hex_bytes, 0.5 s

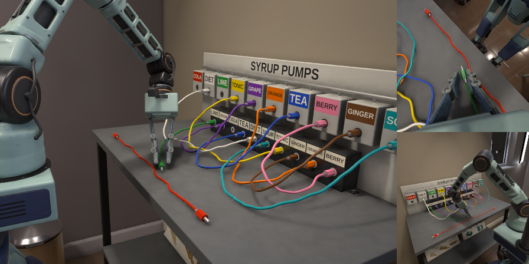R -95 329 912, 6 87 -49, -100 1 -9, 21. Base. Camera 1221, 1 27 96, 100 -2 0

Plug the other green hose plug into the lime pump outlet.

8057E1800800800800D9B800800800
